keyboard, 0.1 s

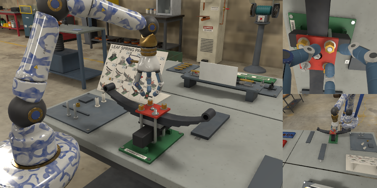R 24 376 952, 0 100 -1, 88 0 47, 35, tips 0 -26 146, 22 13 146, -22 13 146. Base. Camera 1441, -1 38 93, 100 2 0

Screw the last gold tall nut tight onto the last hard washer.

> a15 r6 w12 q3 z2
